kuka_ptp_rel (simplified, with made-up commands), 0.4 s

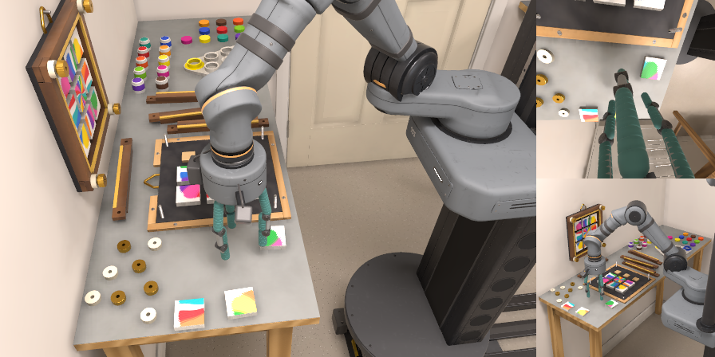R joints 14 -44 33 102 -14 53 60, 532 151 63, -1 -1 -100, -68 -73 1, 67. Torso joints 700. Camera 544 667 700, -9 -72 -69, -99 12 0

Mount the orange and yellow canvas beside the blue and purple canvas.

PTP_REL {A1 -9.67, A2 3.18, A3 7.62, A4 -12.07, A5 -1.17, A6 4.91, A7 3.75}
